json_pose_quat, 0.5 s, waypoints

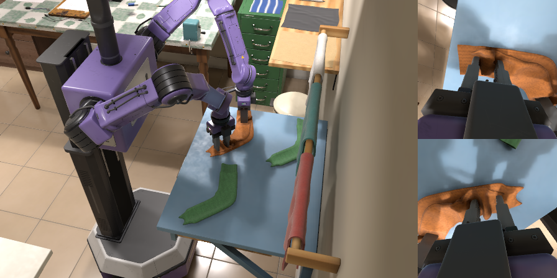R 385 76 796, 2 -1 -100, -68 -73 -1, 33. L 436 252 796, 3 1 -100, 21 -98 0, 31. Base. Camera 648 -963 1865, -21 69 -70, 97 26 -3
{"right": {"position": [0.385, 0.076, 0.796], "rotation": [0.001, -0.931, 0.366, -0.010], "gripper": 0.033}, "left": {"position": [0.436, 0.252, 0.796], "rotation": [0.002, -0.994, -0.104, -0.018], "gripper": 0.031}, "base": [0.000, 0.000, 0.000]}

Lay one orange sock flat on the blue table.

{"right": {"position": [0.380, 0.071, 0.794], "rotation": [-0.007, -0.931, 0.366, -0.014], "gripper": 0.045}, "left": {"position": [0.434, 0.260, 0.794], "rotation": [0.002, -0.994, -0.105, -0.016], "gripper": 0.045}, "base": [0.000, 0.000, 0.001]}
